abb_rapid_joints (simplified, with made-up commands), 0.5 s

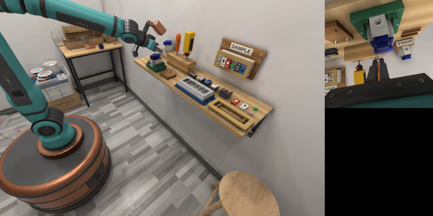R joints 2 -6 116 42 21 -51, 759 24 964, 80 20 -56, -26 97 -2, 6. Base. Camera 421 -776 1290, 31 67 -67, 92 -39 4
MoveAbsJ [2.4,-5.6,115.5,42.4,20.5,-51.3], v10, fine, tool0;
g_MoveTo 6.4;
Set_base [0.0,0.0,0.0];

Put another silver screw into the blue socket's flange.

MoveAbsJ [2.4,-5.4,116.2,44.1,19.8,-53.1], v20, fine, tool0;
g_MoveTo 5.4;
Set_base [-0.1,0.0,0.0];
